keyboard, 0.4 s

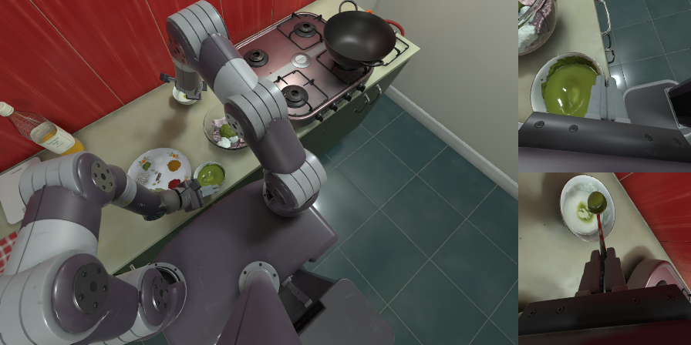R -246 665 617, -17 76 63, 5 -63 77, 9. L -160 737 222, 60 68 42, 33 27 -90, 4. Camera 791, 0 93 36, 100 0 0

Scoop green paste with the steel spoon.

R> a3 f16 s1 i6 q8 l11 x9
